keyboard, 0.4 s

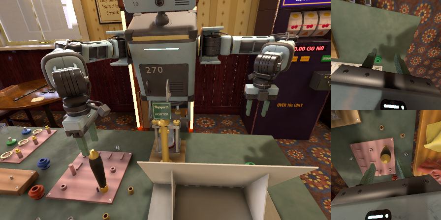R -257 354 448, 1 100 0, -4 0 -100, 60. L 366 384 658, 0 100 0, 98 0 -19, 50. Base. Camera 1346, -2 47 88, 100 5 0

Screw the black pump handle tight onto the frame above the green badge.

R> f60 w1
